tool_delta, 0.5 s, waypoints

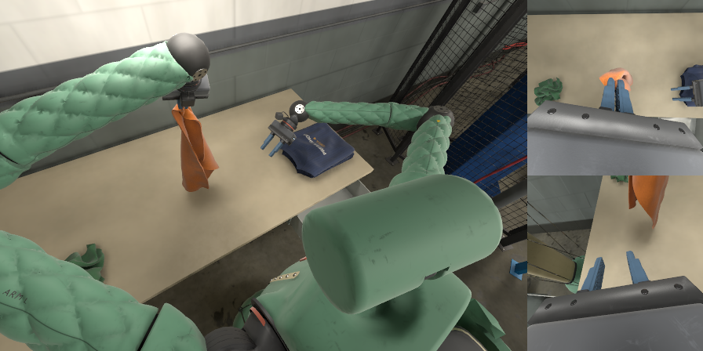R 86 772 661, -59 58 -57, -70 0 72, 40. L -187 464 550, -28 88 37, 92 14 36, 4. Base. Camera 1828, 7 82 57, 100 -9 0

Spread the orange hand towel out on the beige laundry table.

R500500500500500500500 L515500500503506544496 B500500500
